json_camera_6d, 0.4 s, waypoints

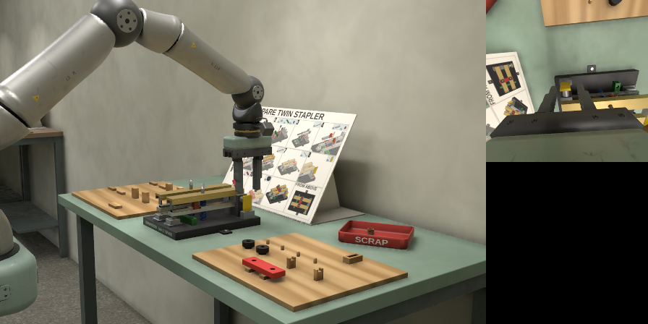R 12 57 1372, 0 99 15, -82 9 -56, 40. Base. Camera 373, 0 -99 -16
{"arm": {"position": [0.012, 0.057, 1.372], "rotation": [0.569, 0.124, -0.813, -0.822, 0.091, -0.562], "gripper": 0.040}, "base": [0.000, 0.000, 0.000]}

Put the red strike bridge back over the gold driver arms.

{"arm": {"position": [0.022, 0.082, 1.221], "rotation": [0.570, 0.124, -0.813, -0.822, 0.089, -0.563], "gripper": 0.040}, "base": [0.000, 0.000, 0.000]}
